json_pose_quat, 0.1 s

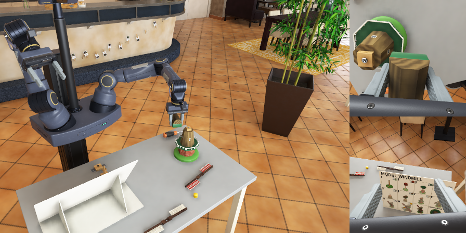R 398 -276 620, 76 6 -65, 7 -100 0, 81. L 542 289 244, 0 0 -100, -55 -83 0, 51. Base. Camera 1297 -647 1018, -54 66 -52, 75 66 5
{"right": {"position": [0.398, -0.276, 0.620], "rotation": [0.016, -0.906, -0.033, -0.421], "gripper": 0.081}, "left": {"position": [0.542, 0.289, 0.244], "rotation": [0.001, 0.957, -0.289, 0.002], "gripper": 0.051}, "base": [0.000, 0.000, 0.000]}

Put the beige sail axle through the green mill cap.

{"right": {"rotation": [0.017, -0.906, -0.033, -0.421]}, "left": {"position": [0.550, 0.302, 0.240], "gripper": 0.042}}
